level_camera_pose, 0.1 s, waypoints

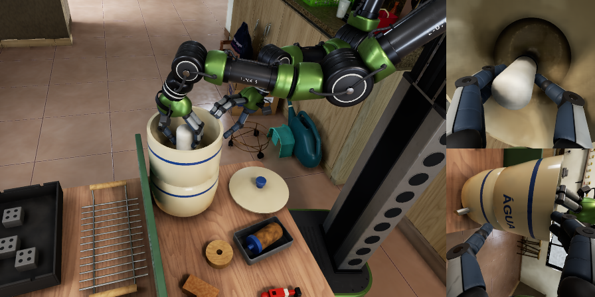R 55 560 733, -71 45 -54, -36 -89 -28, 96, tips 0 -57 146, 12 56 146, -12 56 147. L -50 567 652, 25 96 -7, -93 26 25, 42, tips 0 29 144, 12 -30 146, -12 -30 146. Base. Camera 806, 7 67 74, 100 -10 0
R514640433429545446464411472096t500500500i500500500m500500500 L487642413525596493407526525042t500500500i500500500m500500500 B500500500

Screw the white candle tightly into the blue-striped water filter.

R514644434431550447461413469081i500471500m500473501 L487644413526596493407527526027t500469487i500526492m500526492
